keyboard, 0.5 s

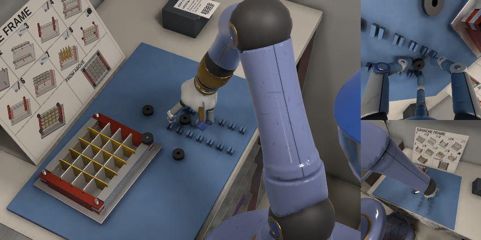R -5 1070 885, -32 93 17, -82 -36 44, 44, tips 0 -30 146, 26 15 146, -26 15 146. Base. Camera 1912, -1 78 63, 100 2 0

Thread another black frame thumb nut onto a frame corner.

> a18 f1 w10
